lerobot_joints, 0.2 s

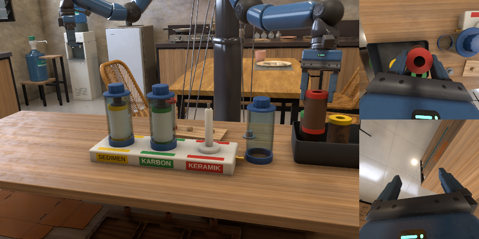R joints -7 35 79 0 -114 7, 620 -149 294, 0 0 -100, 0 100 0, 94. L joints 95 33 61 15 -84 123, 87 804 182, 23 18 -95, 62 -78 0, 57. Torso joints 830. Base. Camera 732 1419 409, -35 -88 -32, -92 39 -4
{"right_j1.pos": -7.0, "right_j2.pos": 35.3, "right_j3.pos": 79.1, "right_j4.pos": 0.0, "right_j5.pos": -114.4, "right_j6.pos": 7.0, "right_grip.pos": 100, "left_j1.pos": 94.8, "left_j2.pos": 33.2, "left_j3.pos": 60.7, "left_j4.pos": 14.5, "left_j5.pos": -84.3, "left_j6.pos": 123.4, "left_grip.pos": 60, "t1.pos": 830.5, "forward.pos": 0.0, "left.pos": 0.0, "turn_left.pos": 0.0}

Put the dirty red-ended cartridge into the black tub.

{"right_j1.pos": -7.0, "right_j2.pos": 35.3, "right_j3.pos": 79.1, "right_j4.pos": 0.0, "right_j5.pos": -114.4, "right_j6.pos": 7.0, "right_grip.pos": 100, "left_j1.pos": 94.7, "left_j2.pos": 33.6, "left_j3.pos": 55.8, "left_j4.pos": 14.7, "left_j5.pos": -79.9, "left_j6.pos": 122.4, "left_grip.pos": 50, "t1.pos": 830.5, "forward.pos": 0.1, "left.pos": 0.1, "turn_left.pos": 0.0}
